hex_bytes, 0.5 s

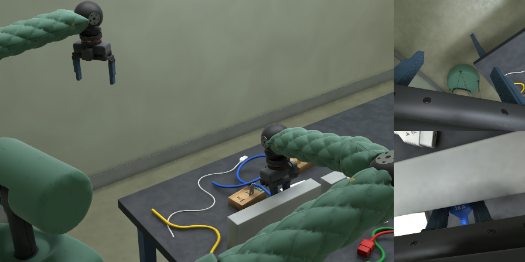R 245 952 1267, 11 98 -16, -82 0 -58, 33. L -337 669 1569, 0 100 0, 96 0 -29, 110. Camera 1013, 0 48 87, 100 1 0

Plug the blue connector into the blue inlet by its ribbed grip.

7B47F57F47FF7EC7F59528018187FB802805803000
